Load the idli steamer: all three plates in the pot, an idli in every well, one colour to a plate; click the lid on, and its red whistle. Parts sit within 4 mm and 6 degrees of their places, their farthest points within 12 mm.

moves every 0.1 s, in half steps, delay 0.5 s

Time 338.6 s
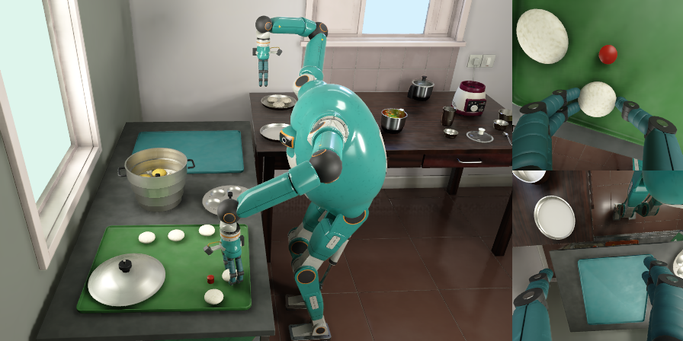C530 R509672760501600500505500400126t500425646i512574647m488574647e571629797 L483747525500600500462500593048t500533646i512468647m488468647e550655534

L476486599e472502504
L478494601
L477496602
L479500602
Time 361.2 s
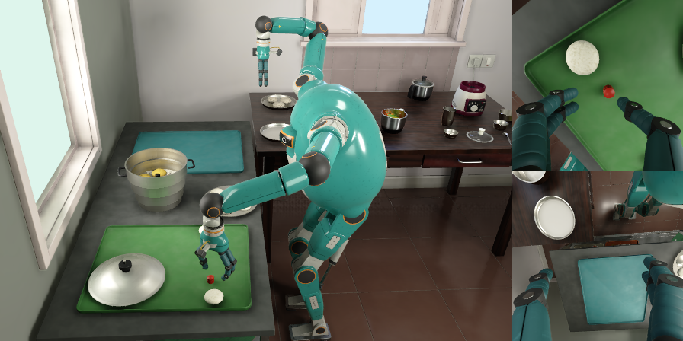C530 R509672760501600500505500400126t500425646i512574647m488574647e571629798 L472737513500600501410500543056t500537645i512464647m488464646e540660535

hold
hold
hold
hold
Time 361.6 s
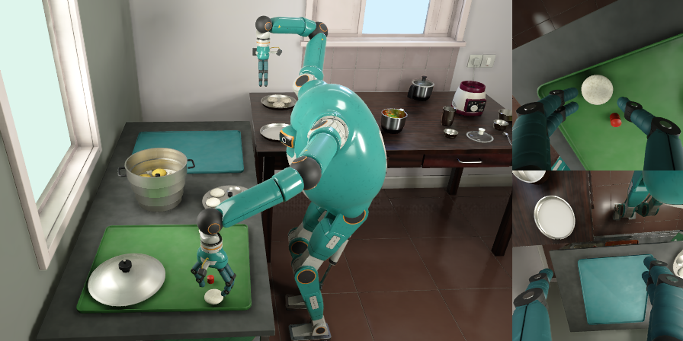C530 R509672760501600500505500400126t500425646i512574647m488574647e571629798 L471740502500600500406500533056t500537645i512464647m488464646e536663536

L500512500t500504500i500496500m500495500
L499526502
L499532502i500496500m500496500
L500526500
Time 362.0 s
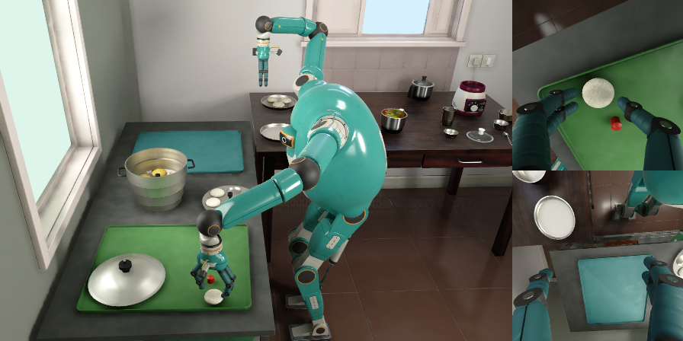C530 R509672760501600500505500400126t500425646i512574647m488574647e571629798 L471740502500600500405500533056t500537645i512464647m488464646e536663536

L502516501
hold
hold
hold
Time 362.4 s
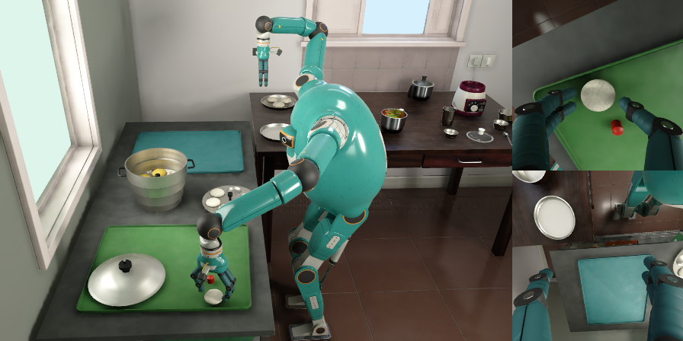C530 R509672760501600500505500400126t500425646i512574647m488574647e571629798 L471745502500600500405500533063t500541645i512461647m488460647e535665536

Lt500492500i500508500m500508500
Lt500498500i500501500m500501500
Lt500496500i500503500m500503500
Lt500495500i500505500m500505500
Lt500495500i500505500m500505500
